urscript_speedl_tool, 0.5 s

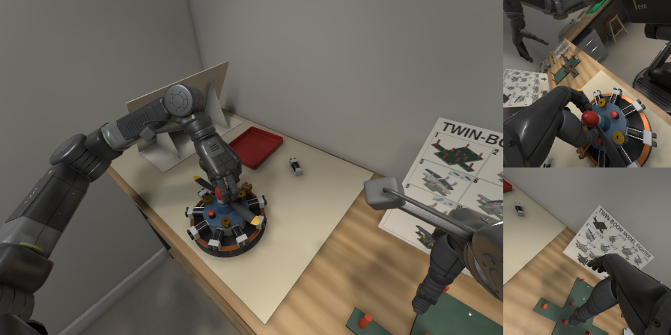R 221 324 131, 0 100 0, 67 0 74, 96, tips 15 -12 123, 21 106 124, 4 106 125, -13 107 122, -28 104 102. L -106 411 367, 0 100 0, -63 0 77, 41, tips 15 -19 124, 24 -74 126, 6 -75 126, -10 -40 66, -22 -39 60. Base. Camera 1398, -5 68 73, 100 8 0

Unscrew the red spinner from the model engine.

speedl(in_tool([0.000, 0.000, 0.000, 0.00, 0.00, 0.00]), a=5) # right
rq_move(0) # right
set_thumb([0.000, 0.000, 0.000]) # right
set_index([0.000, 0.000, 0.000]) # right
set_middle([0.000, 0.000, 0.000]) # right
set_ring([0.000, 0.000, 0.000]) # right
set_little([0.000, 0.000, 0.000]) # right
speedl(in_tool([0.000, 0.000, 0.002, 0.00, 0.00, 0.00]), a=5) # left
rq_move(227) # left
set_thumb([0.000, -0.012, 0.000]) # left
set_index([0.000, 0.015, 0.000]) # left
set_middle([0.000, 0.021, 0.000]) # left
set_ring([0.000, 0.000, 0.000]) # left
set_little([0.000, 0.000, 0.000]) # left
set_base([0.000, 0.000, 0.000])
